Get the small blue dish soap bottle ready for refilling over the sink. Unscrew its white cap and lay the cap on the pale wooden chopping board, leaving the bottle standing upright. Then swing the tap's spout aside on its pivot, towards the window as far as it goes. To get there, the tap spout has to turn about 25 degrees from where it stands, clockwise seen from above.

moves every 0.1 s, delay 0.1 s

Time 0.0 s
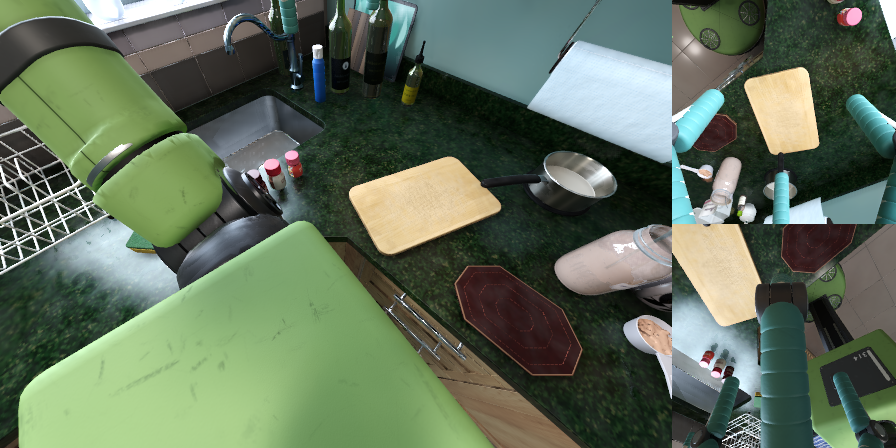C559 R565509295500600500560500420102e558487235 L492519330500600500440500580102e431489310

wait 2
L502501502499499498500
L506503505498497495500
L511505509497495491500e496505504
L515506514496492487500e494507504
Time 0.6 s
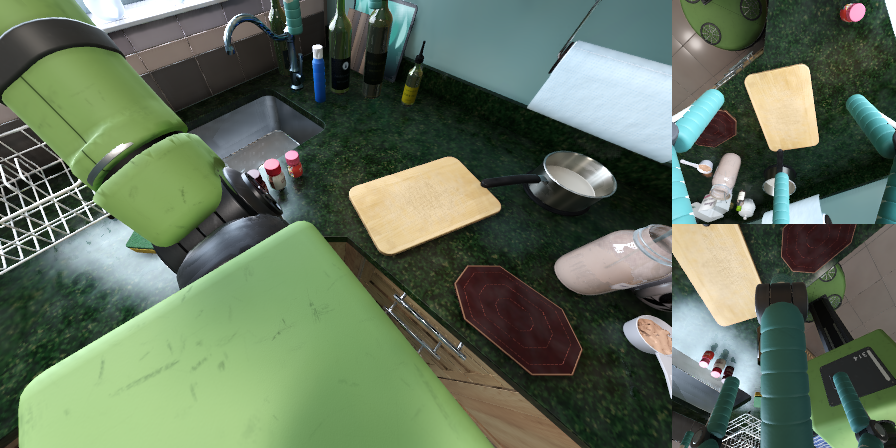C559 R565509295500600500560500420102e558487235 L494520332505600498437505578102e430490311

L520507518494490483500e492509506
L523507523493487479500e490512509
L526507529491484476500e489515510
L528507536490481473500e488518511
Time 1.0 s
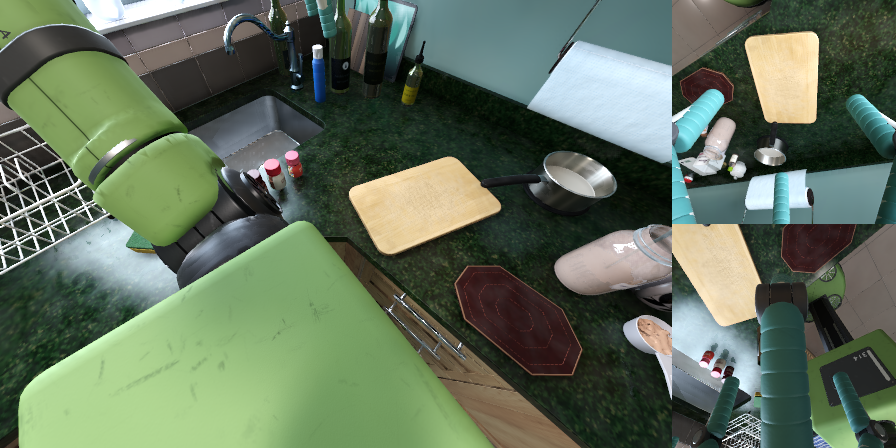C559 R565509295500600500560500420102e559487235 L502523339529595493430527566102e427493314

L529506543489478471500e488520513
L529505550488475470500e487522514
L526504558487472469500e487524515
L522506566486470468500e488526515
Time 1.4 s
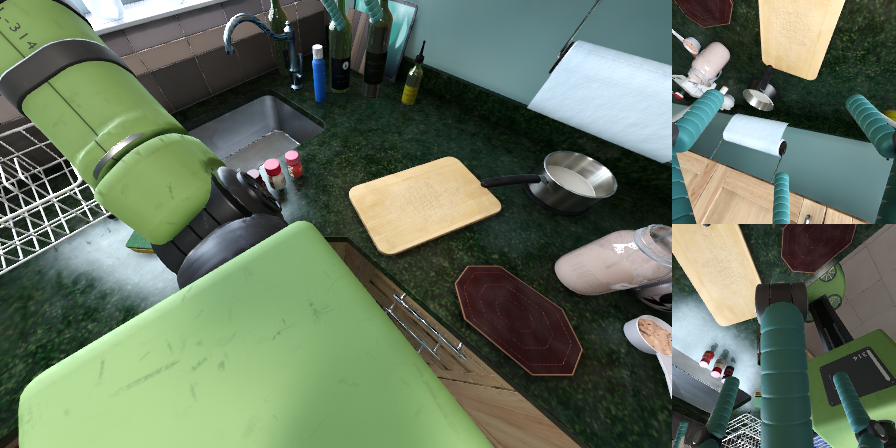C559 R565509295500600500560500420102e558487235 L512525356563577493430560539102e423501319

L516509573486467468500e488528515
L508514579485465470500e490530516
L500519583485463471500e491530516
L491526585485462473500e493531516
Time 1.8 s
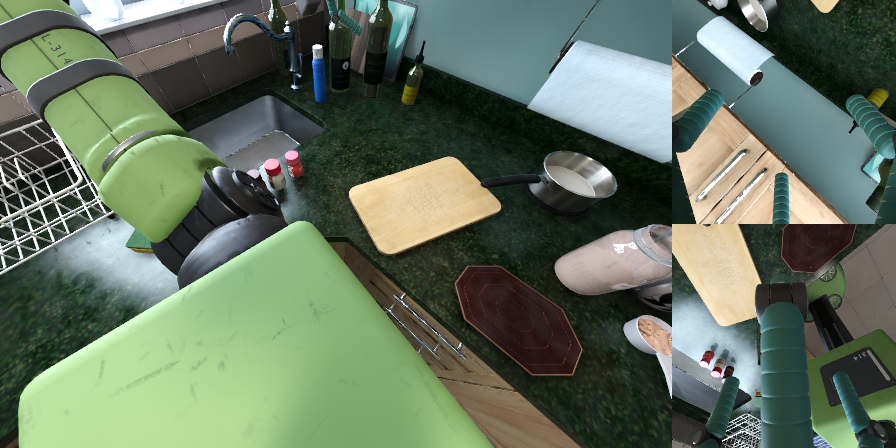C559 R565509295500600500560500420102e558487235 L516529383586549514451587500102e420511325

L483535585485461475500e494530514
L476543581485461477500
L470551575486462480500
L464556568487463483500
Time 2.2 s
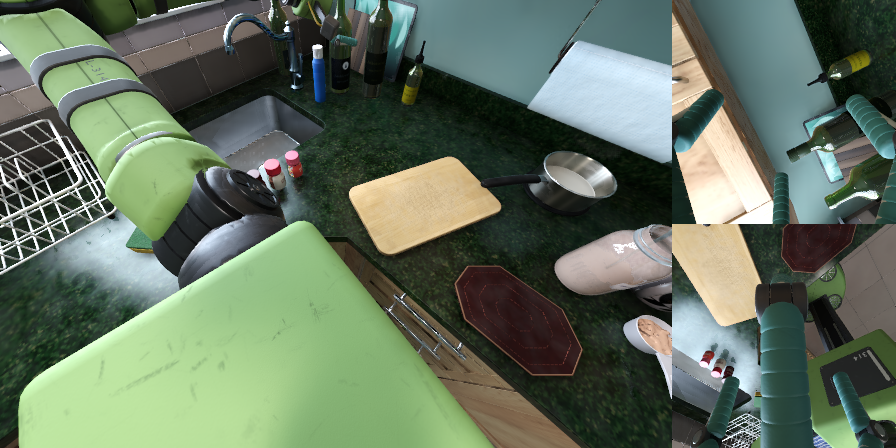C559 R565509295500600500560500420102e559487235 L508543412583529547486593467102e418522330

L461560559488464486500
L459561549489466489500
L459561539491468491500
L460558530492471494500
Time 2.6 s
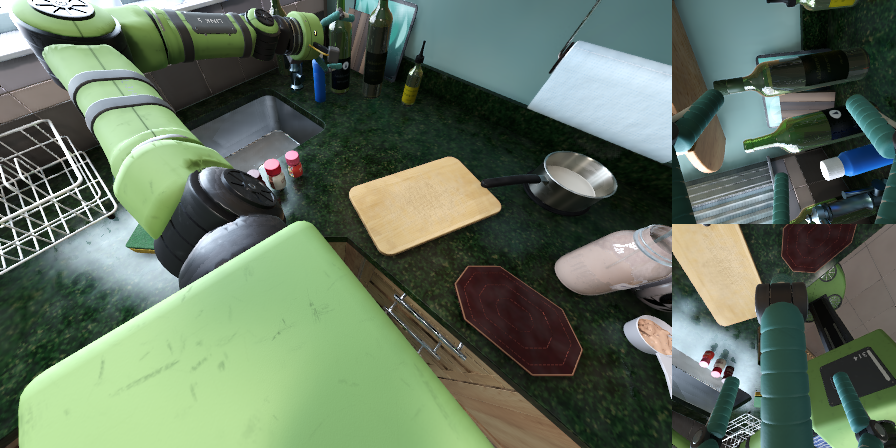C559 R565509295500600500560500420102e559487235 L494565431562526574517588455102e419532334

L463554522494474496500
L466548516495477497500
L471541510496481498500
L475532507497484499500
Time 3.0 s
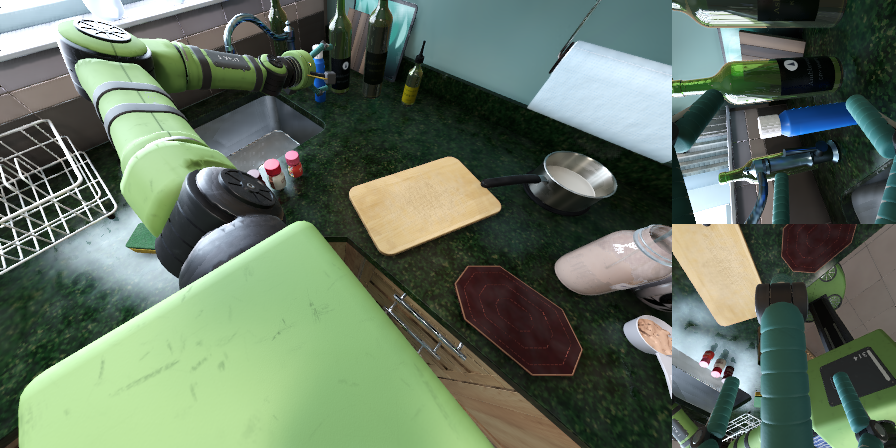C559 R565509295500600500560500420102e559487235 L482582438540529587534583457102e421537337

L481525504497488500500e502510503
L487517502498492501500
L493509501499496500500
hold
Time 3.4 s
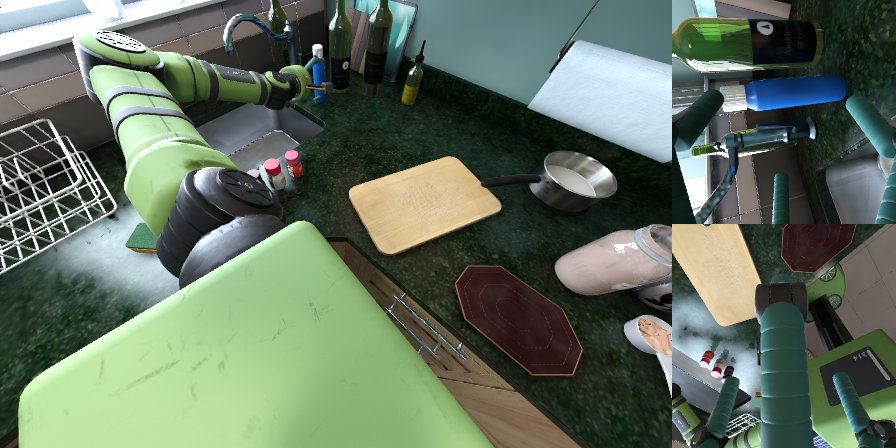C559 R565509295500600500560500420102e558487235 L477589439529531590539582459102e421540338

hold
hold
R503509505500504500460 L503503507500500500495
R506520511500508500460 L506508515
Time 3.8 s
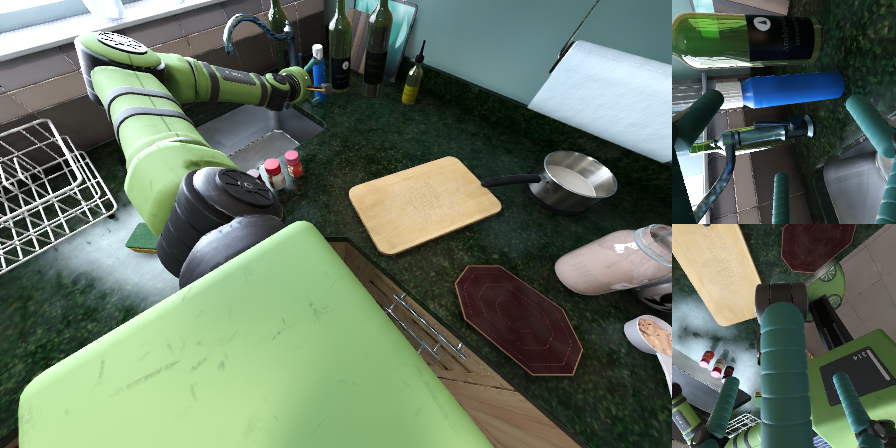C559 R565509295500600500560500420101e558487235 L476589439529531591540582459102e421540338

R510534518500513500460 L510514526
R514544524500517500474 L513519534
R515551527500520500500 L514519539
R516553528500521500500 L514517538
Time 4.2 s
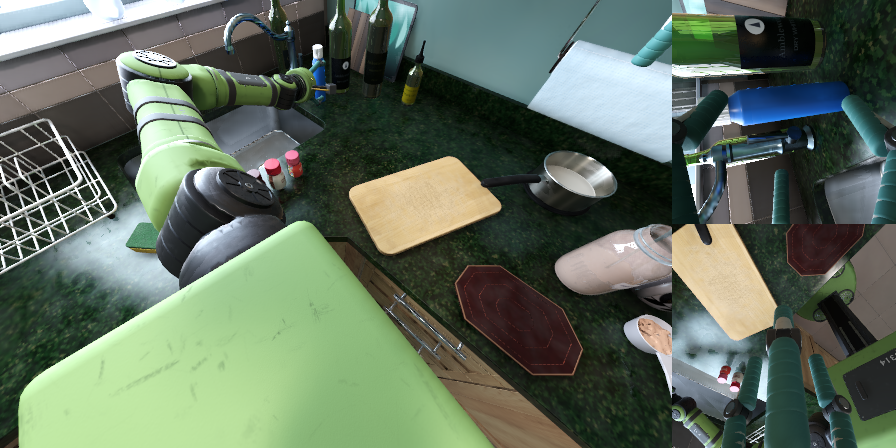C559 R569524303500600500543500410052e563491238 L480595450529531590539582459097e429550344

R515553528500521500500e507518518 L512512532
R515553527500521500500 L509509525
R515552527500521500500 L506506519
R514550526501520500500 L504505515
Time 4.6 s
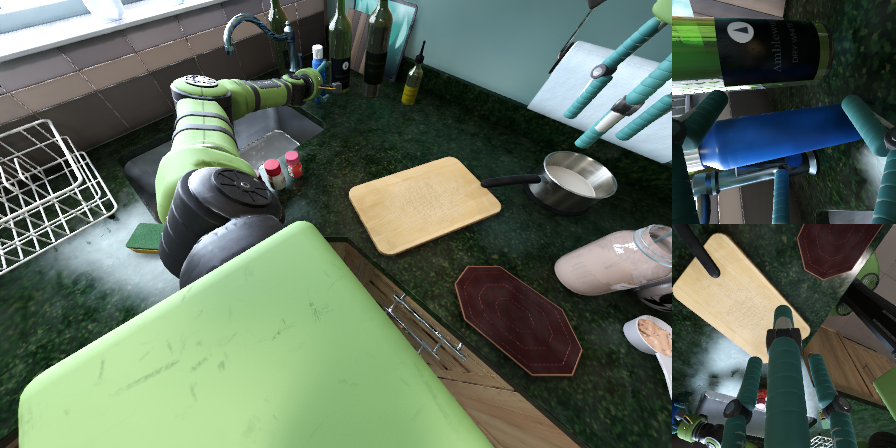C559 R574541311500600499521499402052e565497243 L484599460529531590540582459097e438558348

R512542522501517500500e507528519 L503503509
R510532517501513500500e507525515
R506518510500508499500e504518509
R502508504e501508504
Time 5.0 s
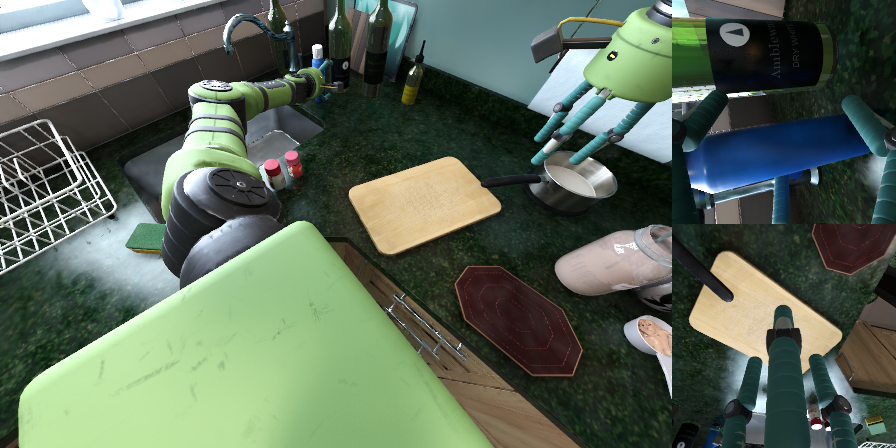C559 R578556319499600500500500400052e567508251 L484600463529531590540582459097e443560349

hold
L500500500
hold
R501500500500501500500 L501500500500500500460
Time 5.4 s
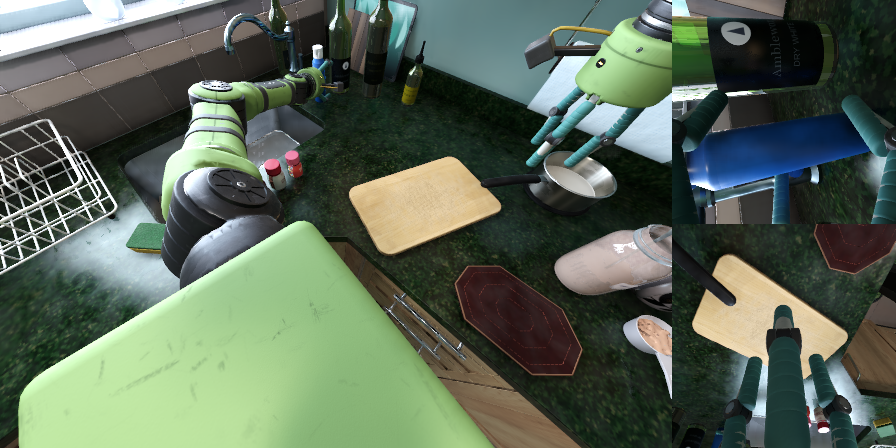C559 R579556320500600500499500400052e567509252 L485600463529531591540582459097e443560350

R501500500500507500500 L500500500500500500460
R500499500500515500500 L500500500500500500460
R500499500500525500500 L499500500500500500460
R499500500500533500500 L500500500500500500460
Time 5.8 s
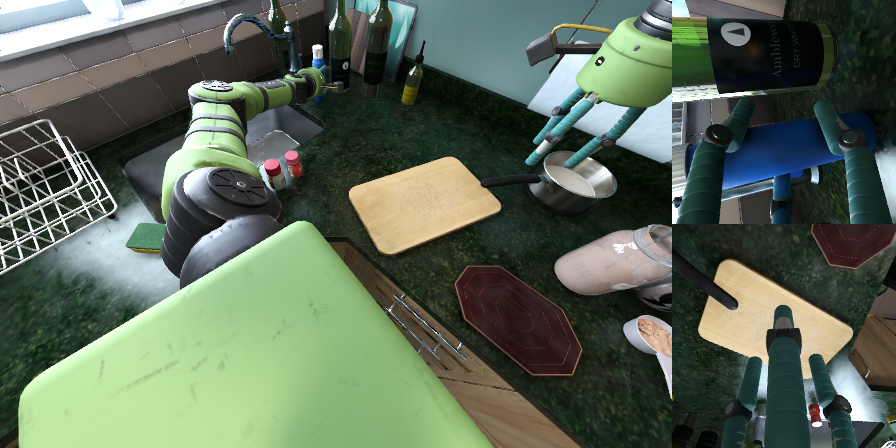C559 R579556320500600500484500401052e567509252 L484600463529531591540582459055e443560350

R500500500500538500500 L500500500500500500490
R500500500500540500500 L500498499500500500490
R500500500501540500500e504500498 L500490497500500500490
R500500499501541500500 L500481492
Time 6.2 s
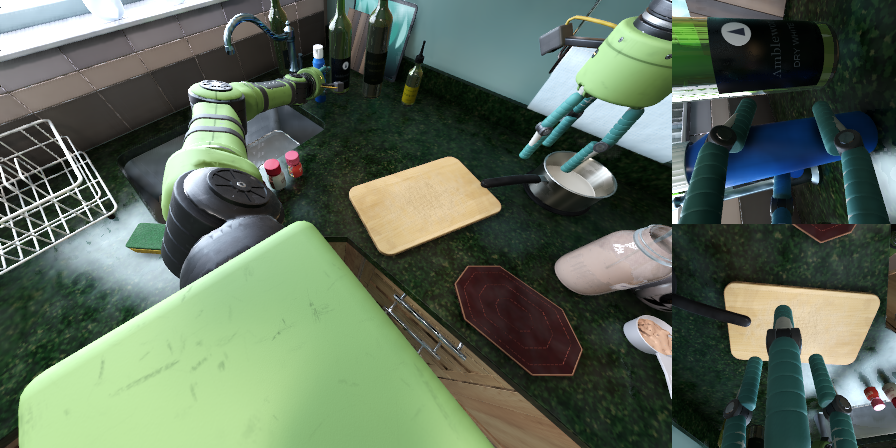C559 R579556320500600500445500417052e566509252 L485600463529531591540582459053e443560350

R500500499500541500500 L504471481
R500499498500541500500 L511469467500502500500
R500499499500540500500 L521477456500503500500
R500499500500540500500e501502500 L530488451500503500500
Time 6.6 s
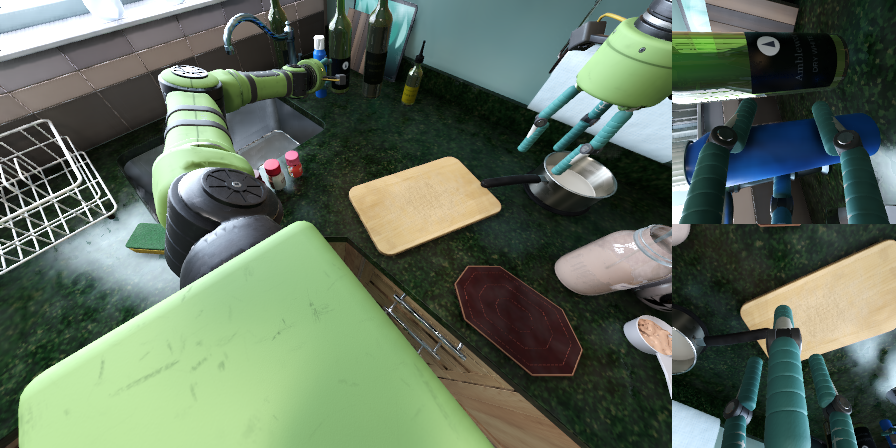C559 R579556320500600500409500459052e567508251 L488590453530531590539582459053e433552346

R500500500500540500500 L536496449500504500500
R501501500500540500500 L538499449500504500500
R501501500500540500500e502501499 L537500448500504500500
R500500500500540500500 L537500447500503500500
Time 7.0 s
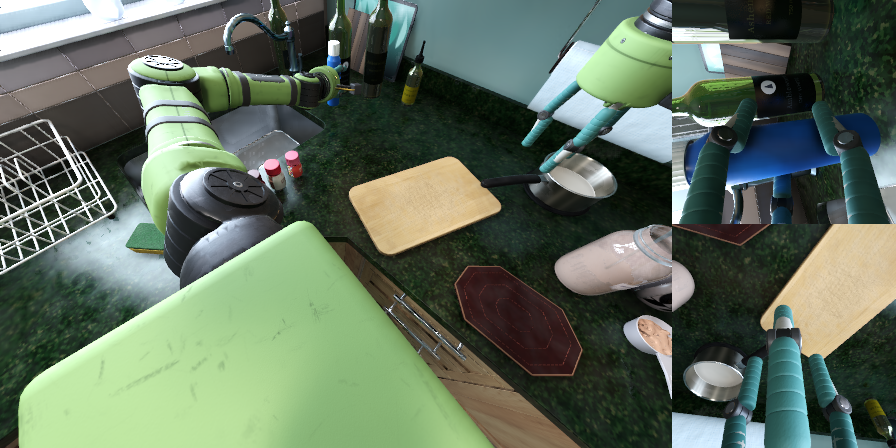C559 R579556320500600500400500508052e567509251 L500589435534531589537582457053e428548344

R499500500500541500500 L537500447501503500500
R500500500500541500500 L537499448501504500500
R500500500500540500500e501500499 L538500448500504500500
R500500500500540500500 L538500448500504500500
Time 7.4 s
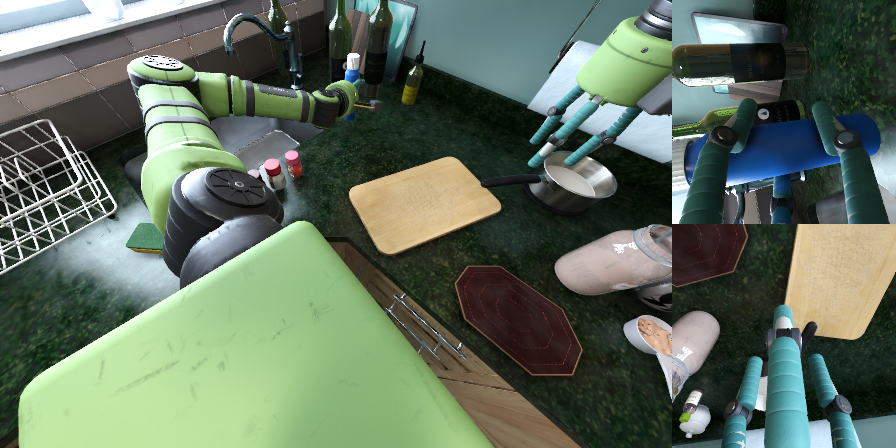C559 R579556320500600500413500550052e567509252 L512589418537531588535583456053e429549344

R500500499500540500500 L538500447500504500500
R500500499500541500500 L537500448500504499500
R500500500500540500500e501500499 L536500448500504499500
R500500500500540500500 L536500448500504500500
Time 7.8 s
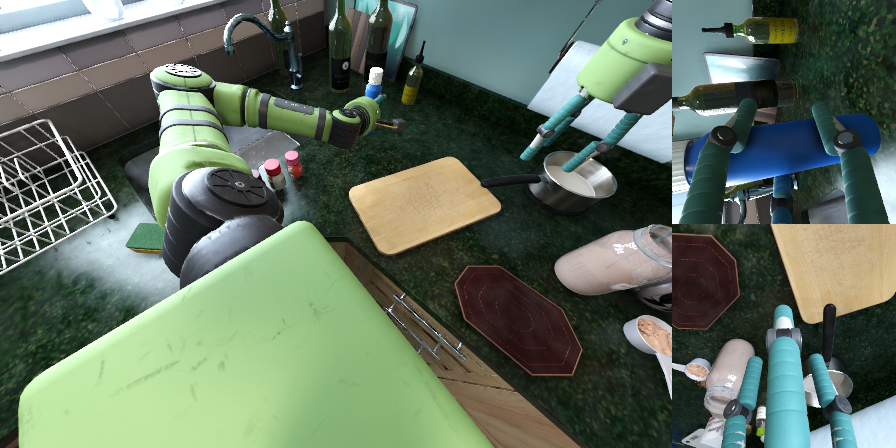C559 R579556320500600500453500588052e567508251 L527589397542531586533582454053e435554347

R500500500500540500500 L537500448500505500500e530519510
R501500500500541500500 L537500448500506500500e533518510
R500500500500541500500e501502500 L537500448500507500500
R499499500500540500500 L536500448500508500500
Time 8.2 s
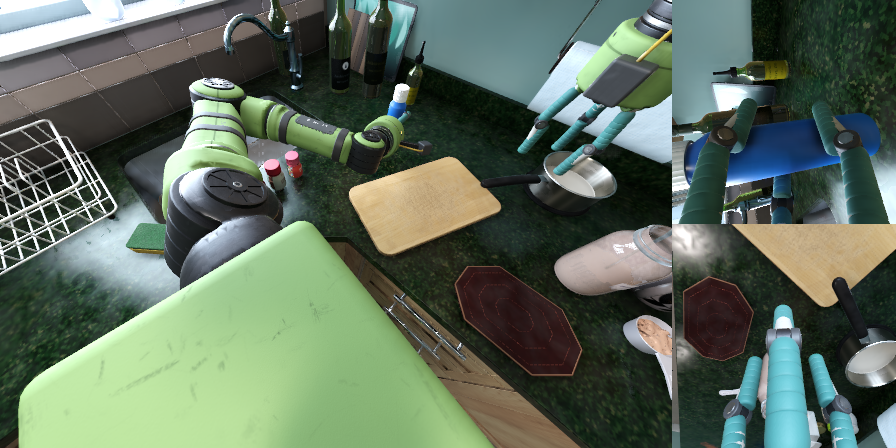C559 R579556320500600500495500600052e567508251 L538590381546531583531582452053e443559350

R500499499500540500500 L537500448500508500500
R500500499500540500500 L537500448500508500500
R500500500500541500500e501501500 L537500447500508500500
R500500500500541500500 L536500447500508500500
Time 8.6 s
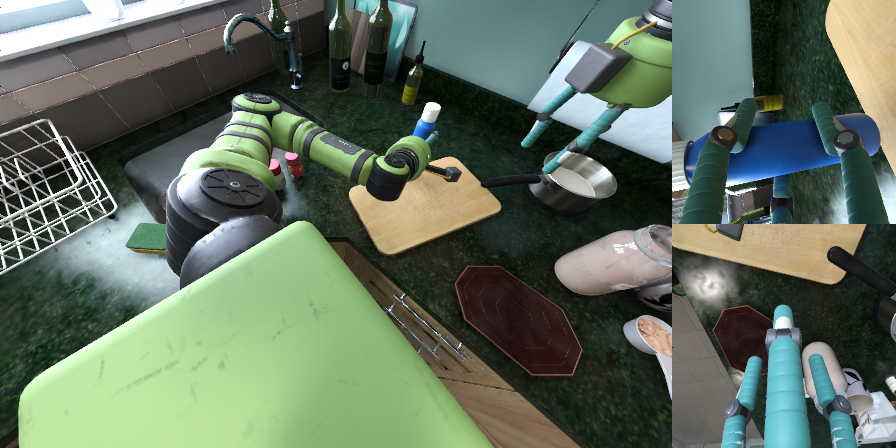C559 R579556320500600500543500590052e567508251 L552590362554531578526582449053e458567352

R500500500500540500500 L536500447500508500500
R500500500500539500500 L537500447500508500500
R500500500500533500500 L537500447500508500500
R500500500500526500500 L536500447500509500500
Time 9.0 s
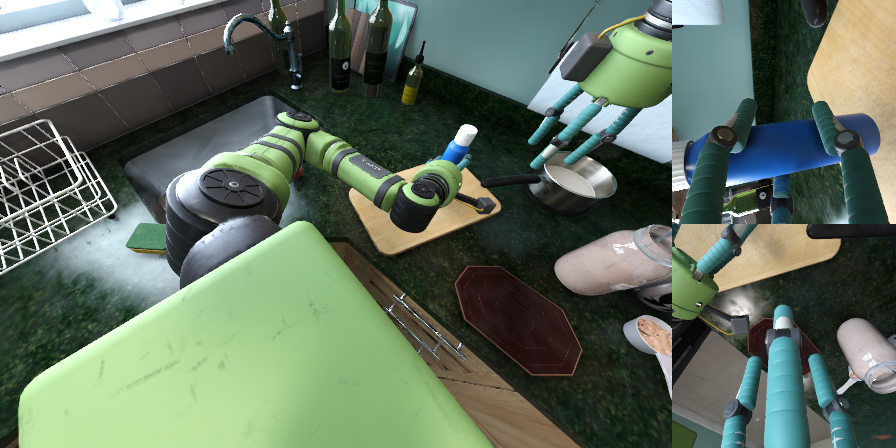C559 R579556320500600500581500559052e567508251 L565590344561531573521582447053e476575350

R500500499500515500500 L535500449500508500500
L534500451500508499500
L528500459500506500500
R500500500 L521500469500505500500
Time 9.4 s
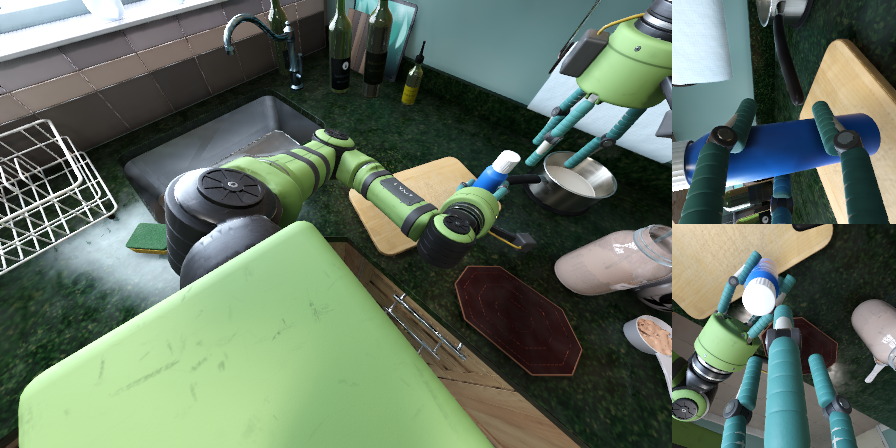C559 R579556320500600500590500543052e567508251 L579590324569531566515582445053e497580342

R500500501500500500500 L512500482
R499500501
hold
hold
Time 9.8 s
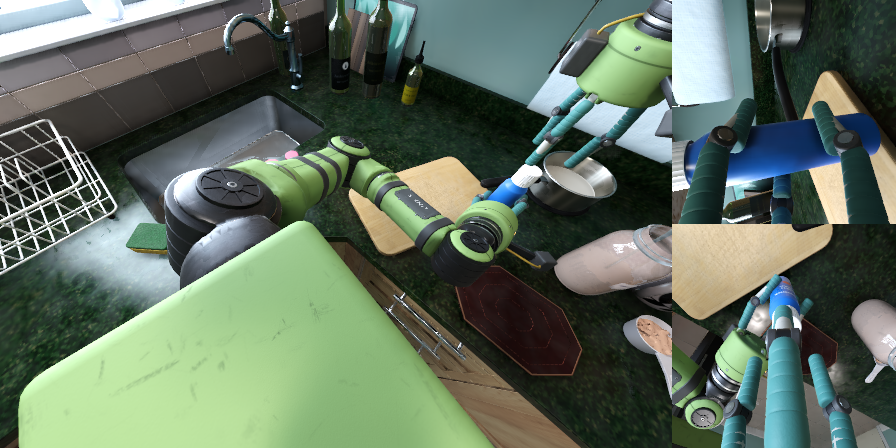C559 R579556320500600500590500543052e566508252 L582590319570531564514582445053e501581339

hold
R502508500500500501500
R503516500499500503500
R503525500498500503500
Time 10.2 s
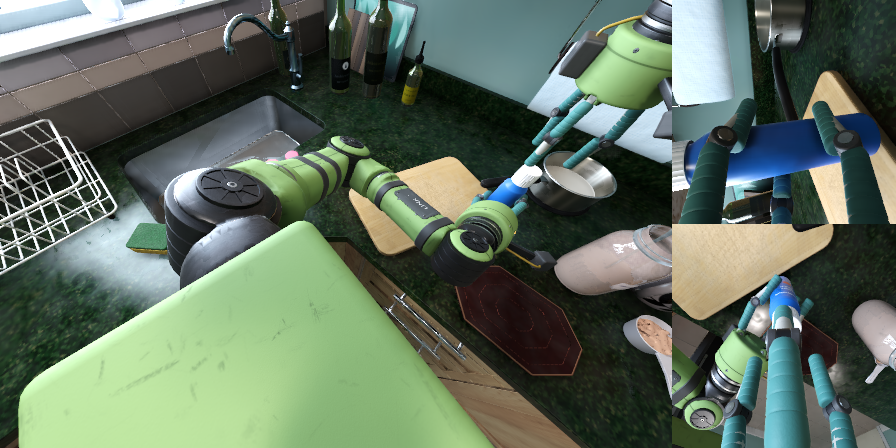C559 R579559320499600500590501543052e568509252 L582590319570531564514582445053e501581339

R502527500
R501524500499500501500
R500518499
R500511499
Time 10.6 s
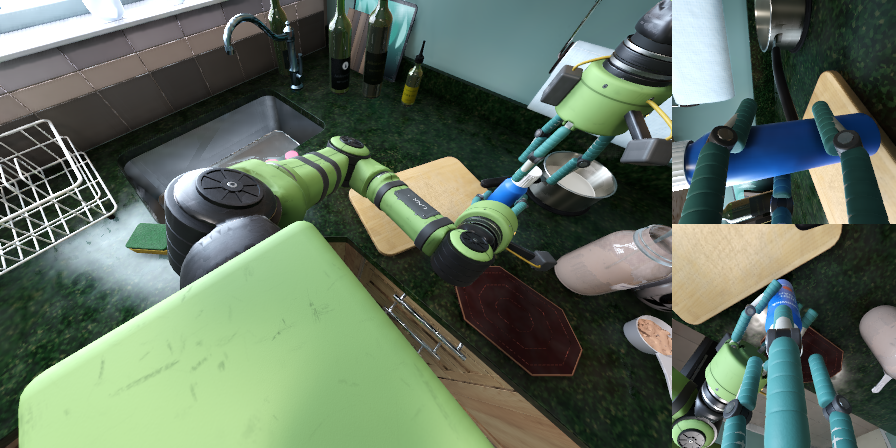C559 R579567320497600498590504543052e569512252 L582590319570531564514582445053e501581339

hold
hold
hold
R499499500500500500460
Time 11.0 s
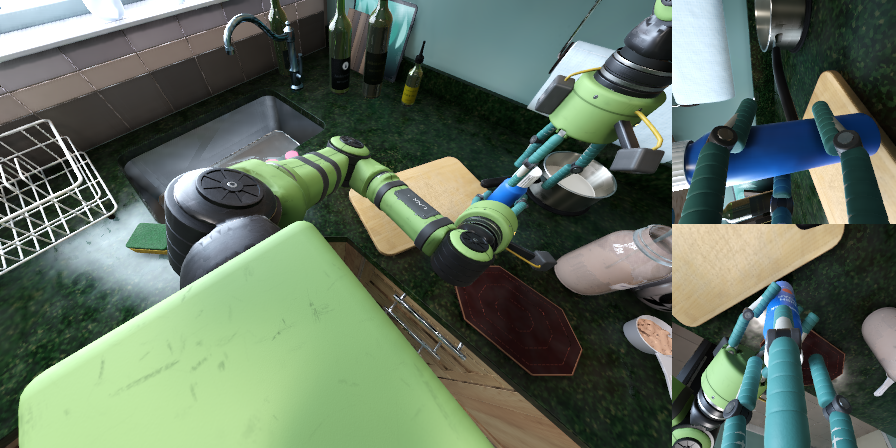C559 R580569320497600498590504543052e570512252 L582590319570531564514582445053e501581339

R499499500500500500460
R499499500500500500460
R500500500500500500462
hold
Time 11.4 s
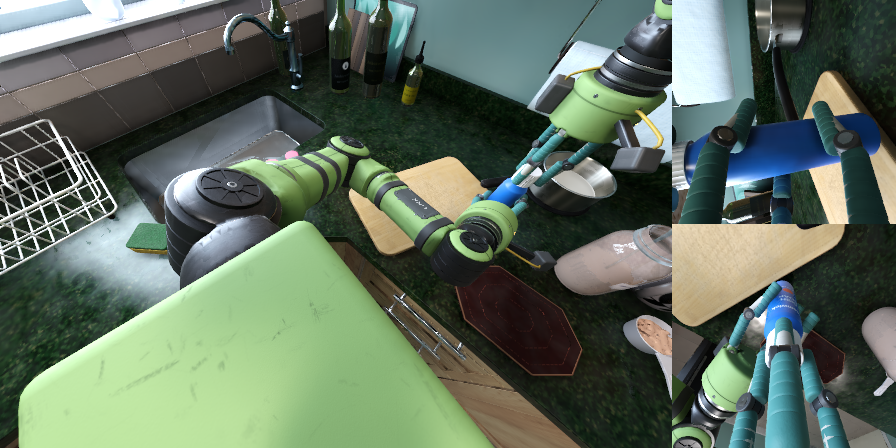C559 R579568320497600498590504543030e570512252 L582590319570531564514582445053e501581339

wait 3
R500500500500498500500
R500500500501489500500
R500500500501477500500e506505499
R500500500502459501500
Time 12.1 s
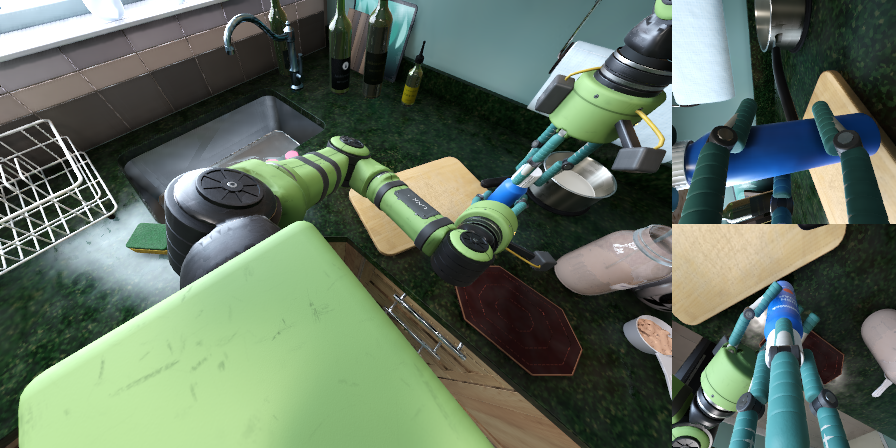C559 R579568320496600498587504550029e571513252 L582590319570531564514582445053e502581339

R501499500502446501500
R501499500502438501500
R500499500502436501500
R500499500503435501500
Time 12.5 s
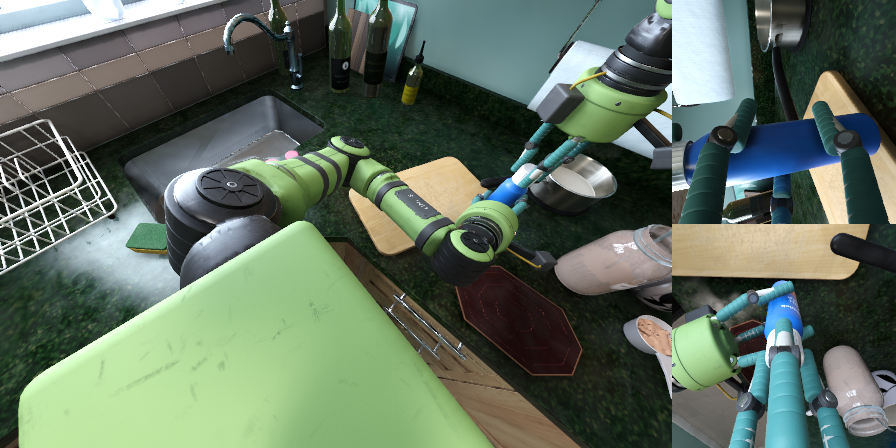C559 R579568320496600498548504588029e573515252 L582590319570531564514582445053e501581339

R500499500503435501500
R500499499503435501500
R500499500502435501500
R500499500502435501500
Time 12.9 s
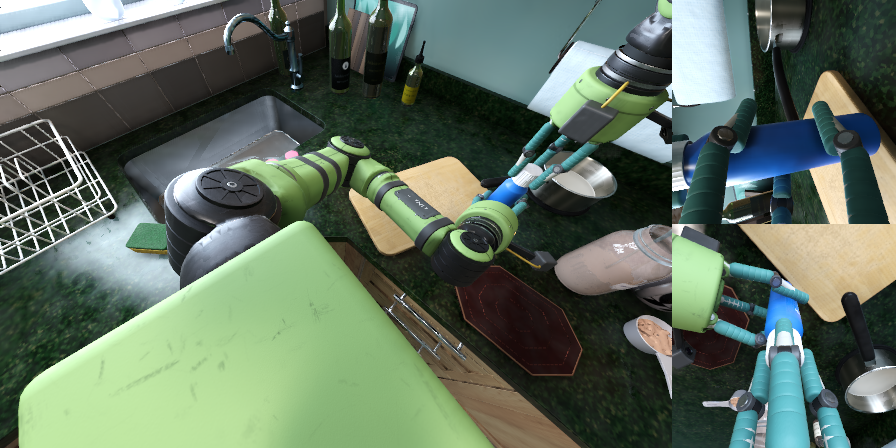C559 R579568320496600498460500592029e575517251 L582590319570531564514583445053e501581339

R500499500502435501500
R500499500503434501500e501500499
R501499499503434501500
R501498499503435501500
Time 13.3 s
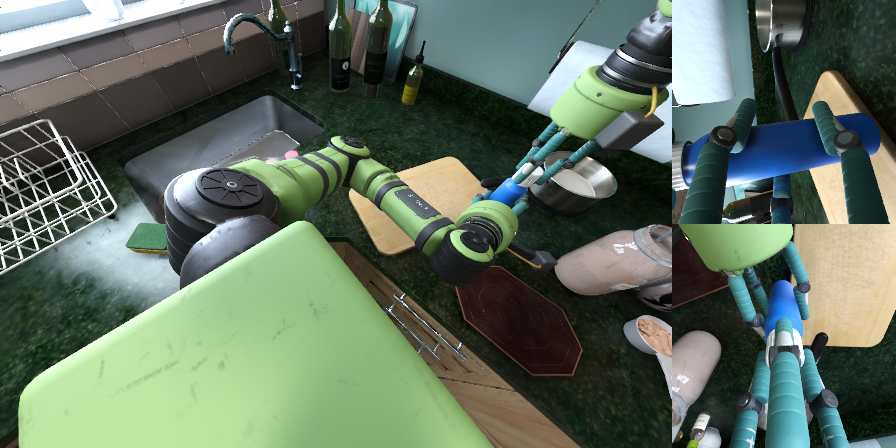C559 R579568320496600498406497535029e575518251 L582590319570531564514583445053e501581339

R501498500502435501500
R501498500502435501500
R500498500502435501500
R500498500503435501500
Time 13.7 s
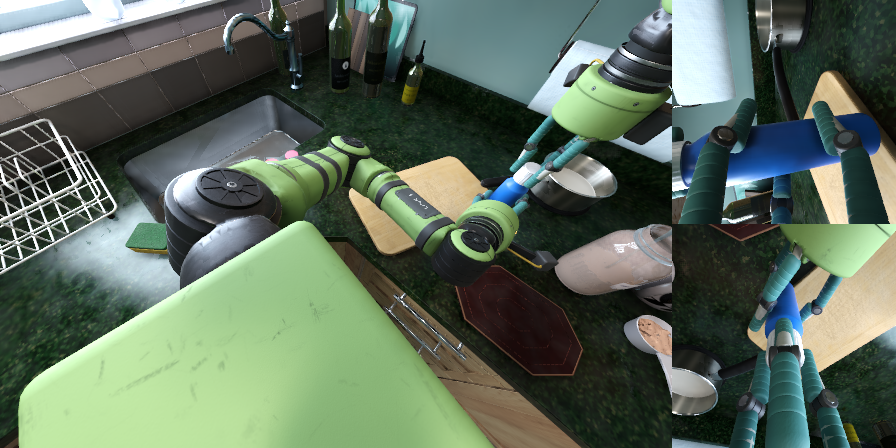C559 R579567320496600498410495457029e576520252 L582590319570531564514583445053e502581339

R501498499503435501500
R501498500503435501500
R501498500503435501500
R501498500503435501500
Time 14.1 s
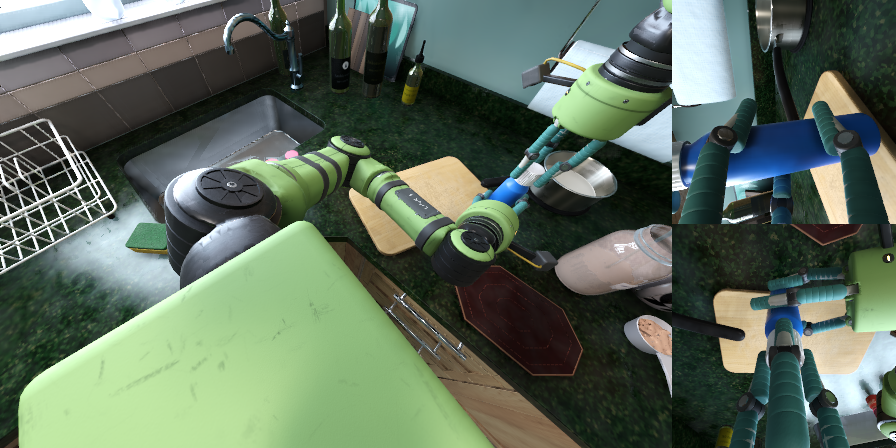C559 R579567320496600498469497405029e577522252 L582590319570531564514583445053e502581339

R500498500503435501500
R500498500503435501500
R501498500503436501500
R501498500502445500500
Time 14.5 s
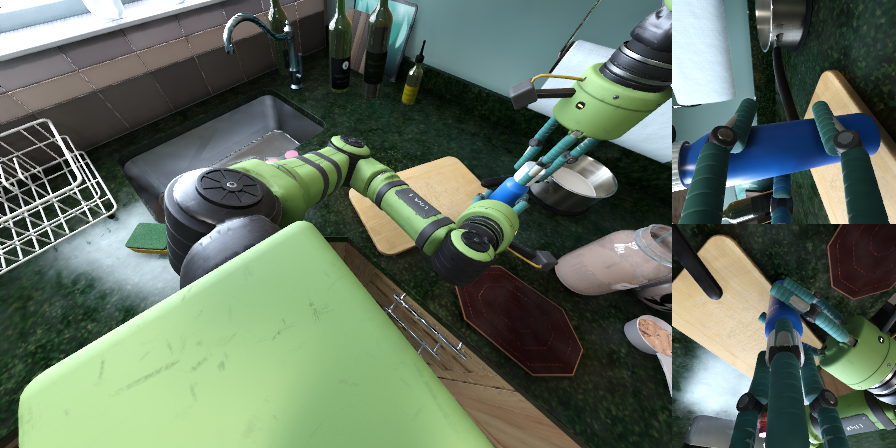C559 R579567320496600498547500412029e577523252 L582590319570531564514583446053e502581339

R500499500502458500500
R500500500501476500500
R500500500500489500500
hold
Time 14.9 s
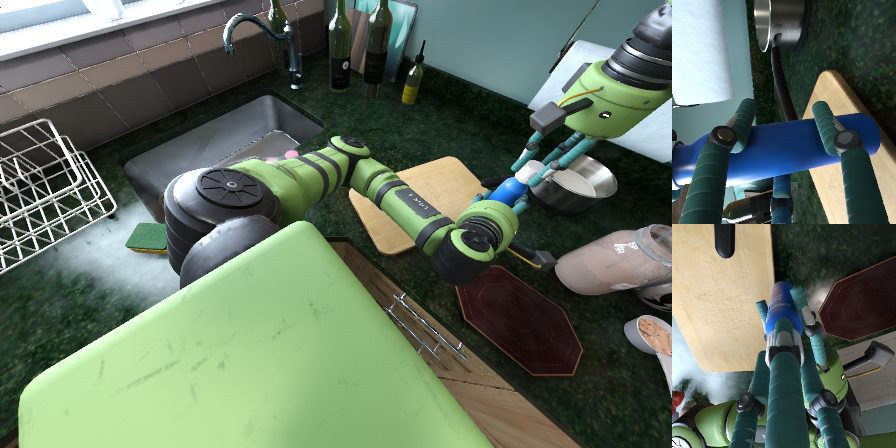C559 R580566320496600499582502442029e578523252 L582590319570531564513582445053e502581339

hold
hold
R500493500
R500485500
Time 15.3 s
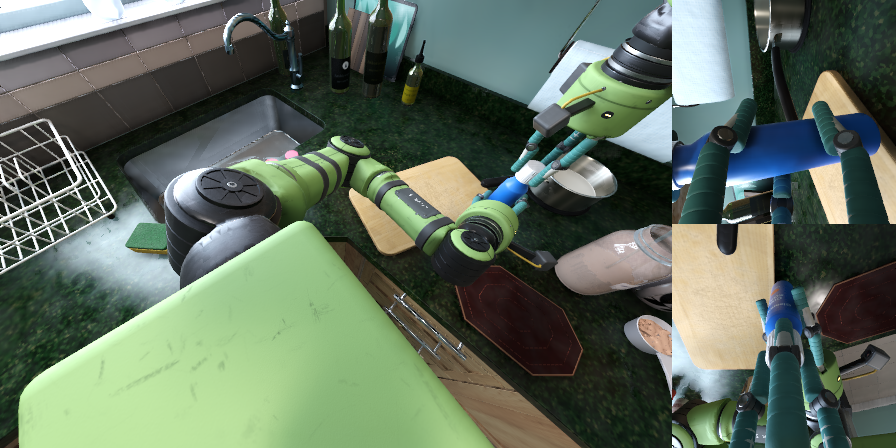C559 R580566320497600498583502444029e577523253 L582590319570531564514582445053e501581339

R497475501
R493471501 L498499501
R486477503 L494499507500499500500
R482487504 L488499516500498500500
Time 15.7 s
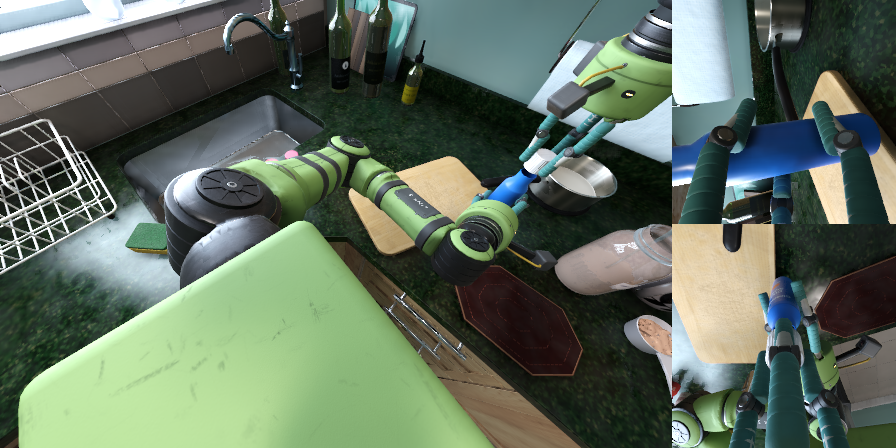C559 R578558320497600498582502443029e572519255 L582590320570531564514582445053e501581340

R479496505 L480500529500496499500
R479499505 L473500540500494499500
R477500505 L467500547501493500500
R475500505e493495501 L465499550501492500500
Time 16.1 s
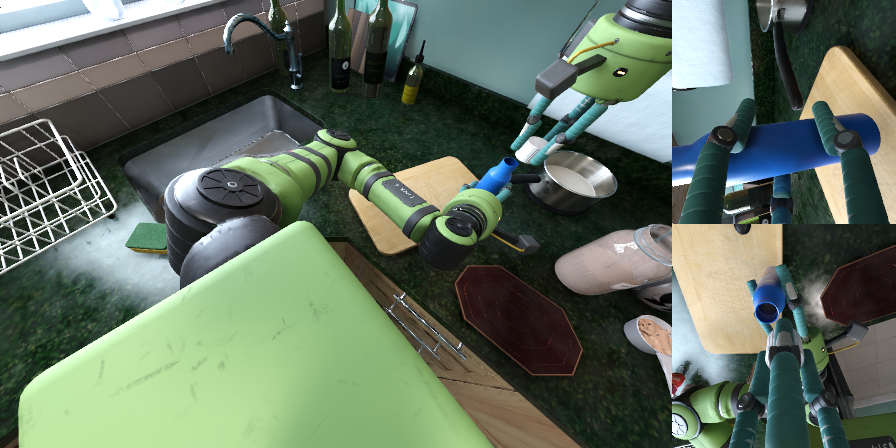C559 R571556322497600498583501444029e569518256 L574590330567531568517582446053e489578346

R473501504501500500500 L465499550501492500500
R473504505 L465499550501492499500
R475508504 L465499550501492500500
R477512505500500500500 L465499551500492500500
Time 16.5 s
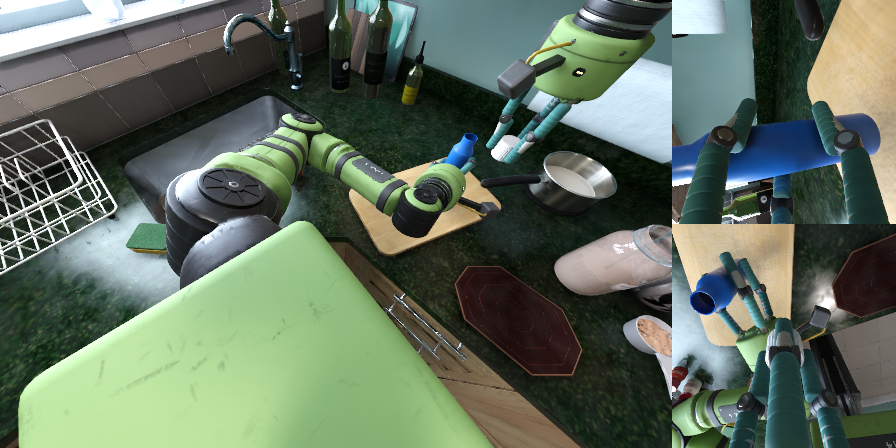C559 R562557323497600499582502443029e567518257 L562590348560530574523583449053e471573351

R479518504500500499500 L465499551500492500500
R481523504 L464500550500492500500
R483528503 L464499550501493499500
R486530503 L465499550501493499500
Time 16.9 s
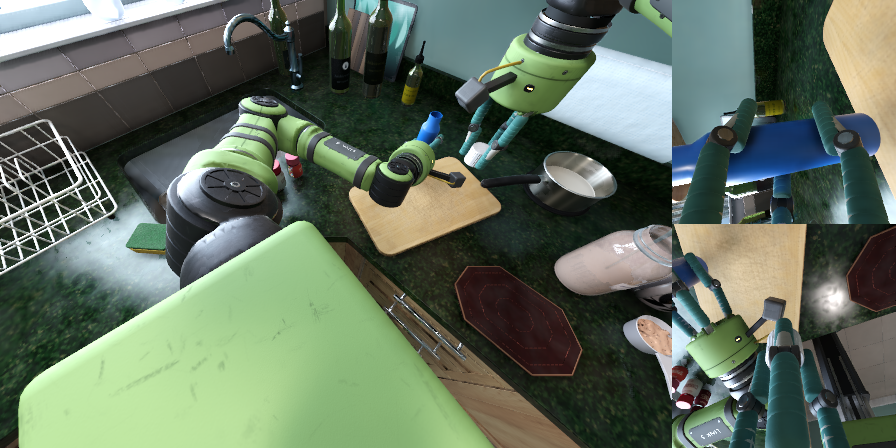C559 R555564325498600499582501443029e567520258 L549590366553529580528583451053e454566352

R487532502501500500500 L465499550501493500500
R487533503 L465499550500492500500
R487533502 L465499550500493500500
R487534503500500499500 L465499550500494500500
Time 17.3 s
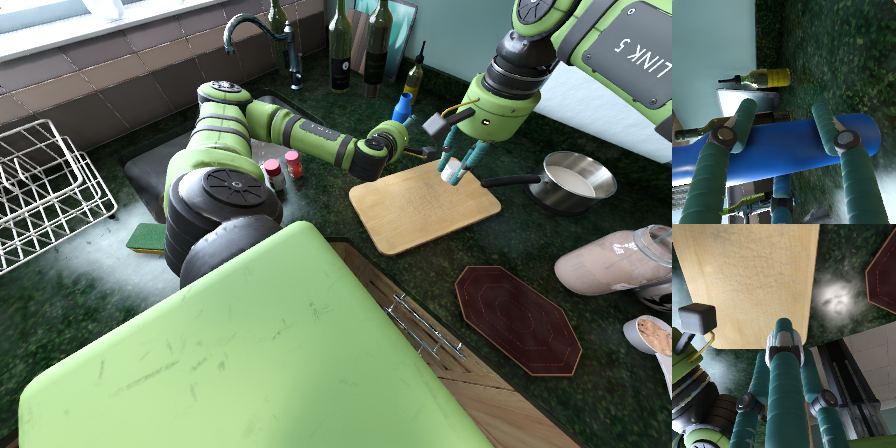C559 R550575326498600499582501443029e568525259 L536590384546529584532583454053e442558349

R486536502 L464499549501495500500
R486538503 L464499549500496500500
R488540502501500500500 L465499549500496500500
R490540502 L465499550500497500500
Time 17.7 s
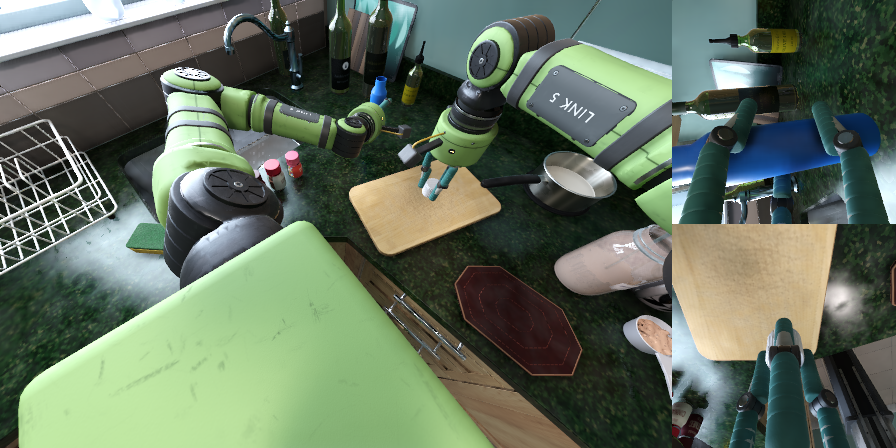C559 R545589327499600499582500443029e568532261 L524590402541528587535583456053e433552346

R492540501 L466499550501497500500
R494538501 L465499550501497500500
R496533501 L465499549500497500500
R499527500500500499500 L464499549500496500500
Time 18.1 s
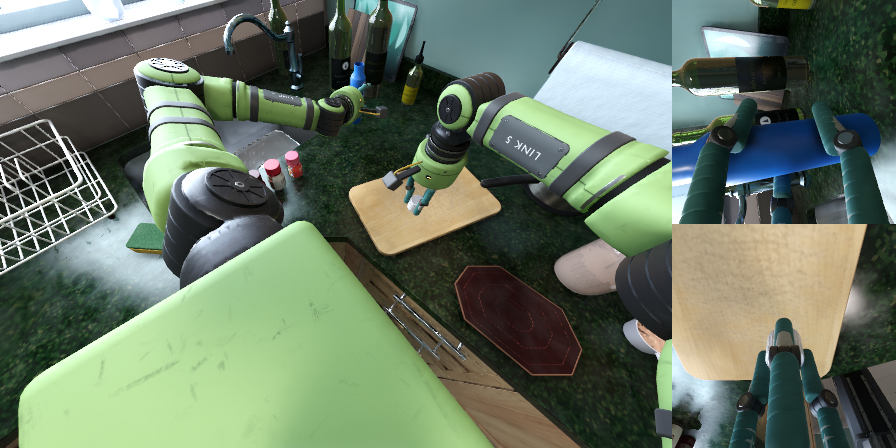C559 R542603327499600500583501444029e567539263 L511589420537528588537583458053e429549344

R500520500 L465499549
R500516499 L466499549500496500500
R500509500 L466499549
L466500549500496500500
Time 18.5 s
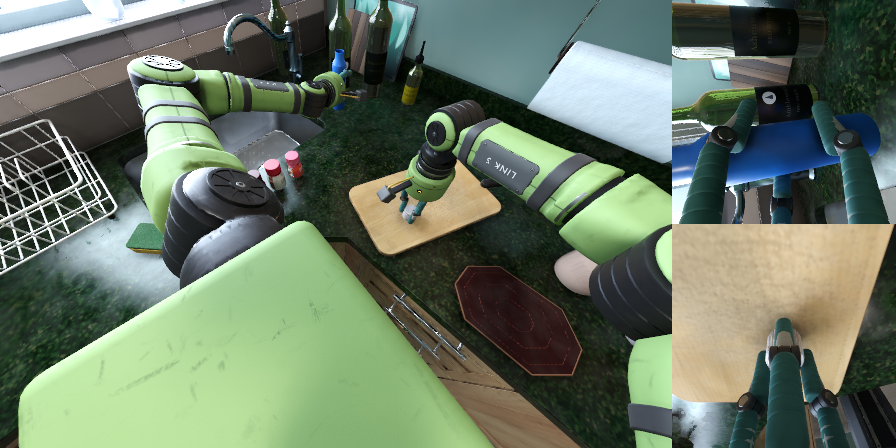C559 R542610327500600500583500444029e567542263 L500589436534528590538583459053e429549344

R500501500 L466502549501496500500
L469506548501496499500
L477516541
L487526532
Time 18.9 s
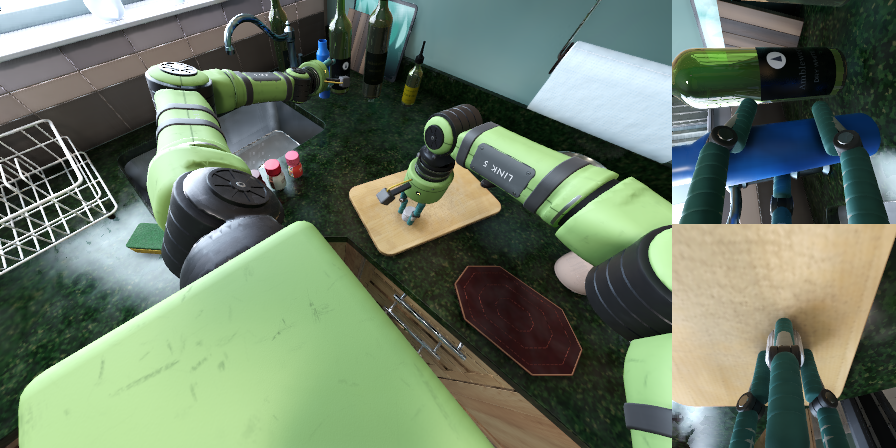C559 R542610327500600500583500444029e567542263 L488590454531527591540583462053e433553346

L496529520
L501525511
L502515504
hold
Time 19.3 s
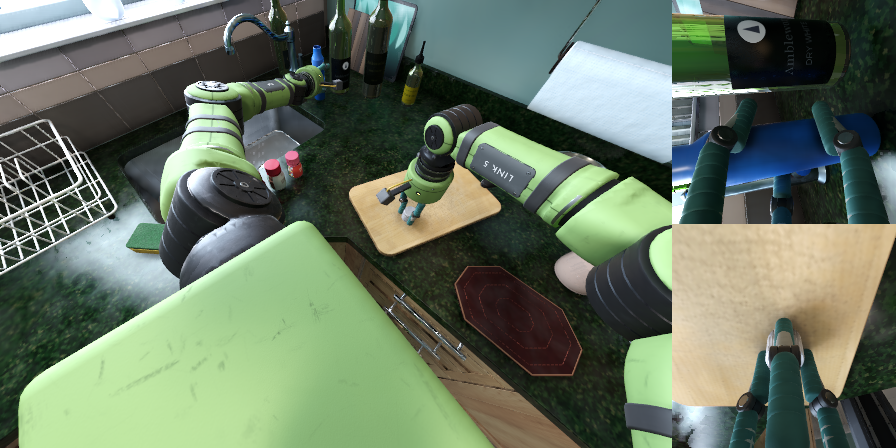C559 R542610327500600500583500444029e567542263 L484599463530527592541583462053e443562349

hold
hold
hold
hold
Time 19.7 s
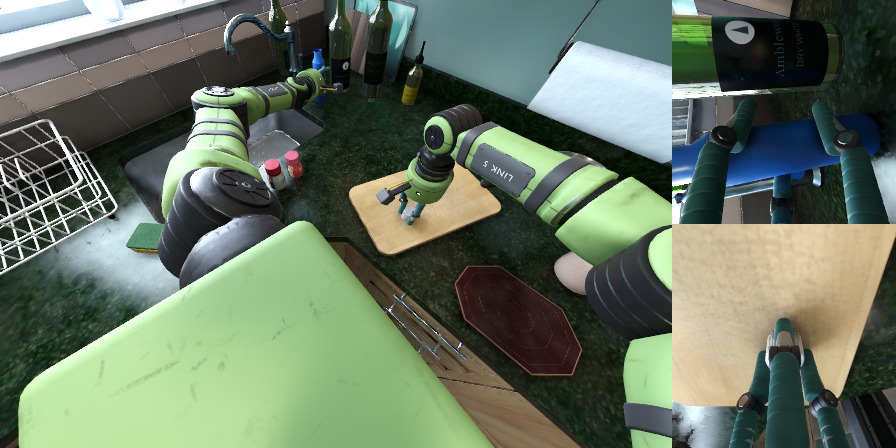C559 R542610327500600500583500444029e567542263 L484600463530527592541583462053e443563349

R500501500500500500540 L500501500499500500537
hold
R500500500 L500500500
hold
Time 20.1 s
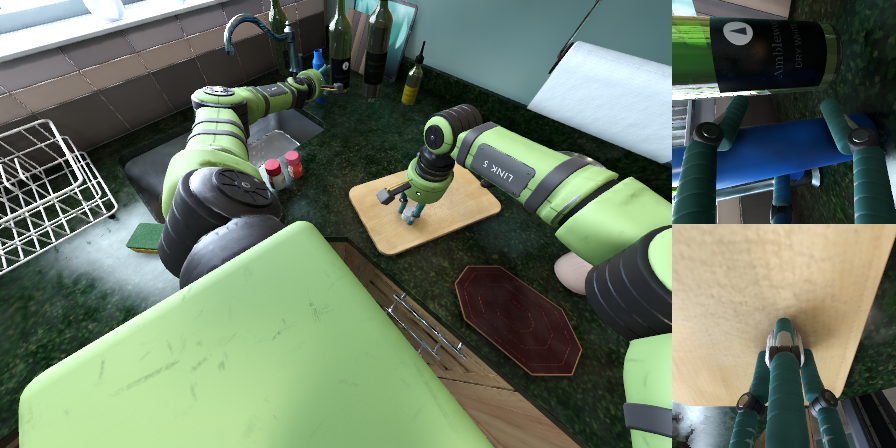C559 R542610327500600500583500444029e567542263 L484600463530527591541583462089e443562349

hold
hold
hold
hold
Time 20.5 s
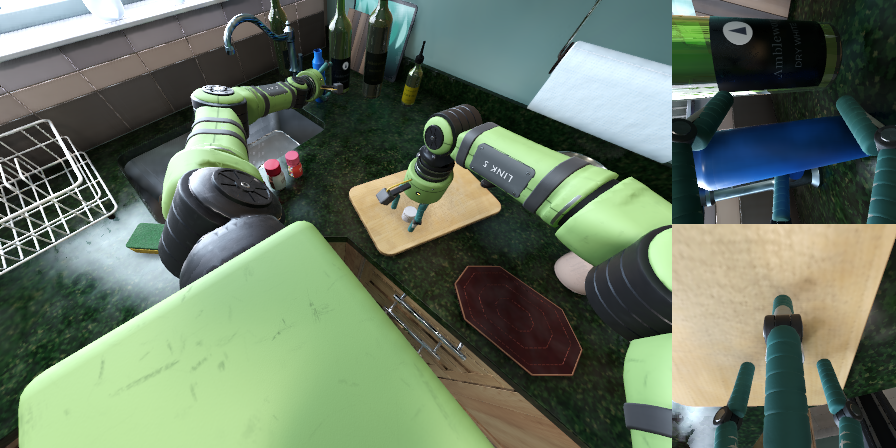C559 R542611327500600500583500444069e567542263 L484600463530528591541583462090e443562349

hold
hold
R500494500
R500486500
R500472498 L498498496
